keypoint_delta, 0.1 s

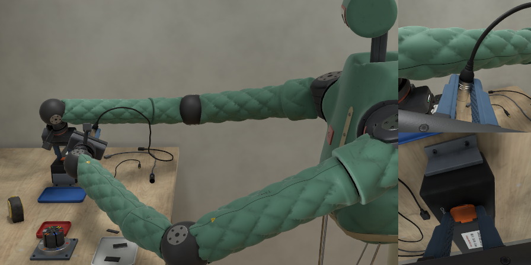R -480 627 1749, 1 90 44, -100 0 1, 31. L -350 502 1642, 3 -19 98, 91 41 5, 18. Camera 723, 0 30 95, 100 1 0

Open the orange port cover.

R500491520492513466508513466 L500500500484493499515507500
